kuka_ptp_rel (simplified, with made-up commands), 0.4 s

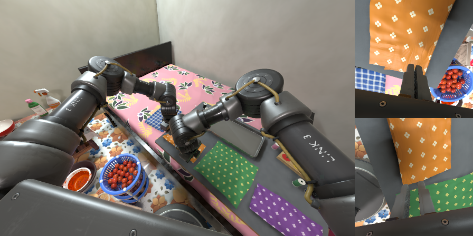R joints 96 -15 -120 104 -74 -11 148, 425 1 814, 27 -16 -95, 84 -46 31, 16. L joints 95 15 -121 89 -60 4 50, 542 150 803, 0 0 -100, -91 41 0, 2. Torso joints 702. Base. Head 12 47. Camera 128 19 1398, 67 14 -73, 21 -98 0

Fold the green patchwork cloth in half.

R: PTP_REL {A1 1.08, A2 16.37, A3 1.08, A4 8.21, A5 7.39, A6 1.88, A7 -20.75}
R: GRIP(46.9)
L: PTP_REL {A1 -0.18, A2 -2.91, A3 4.58, A4 8.62, A5 -4.32, A6 -3.85, A7 18.58}
L: GRIP(42.2)
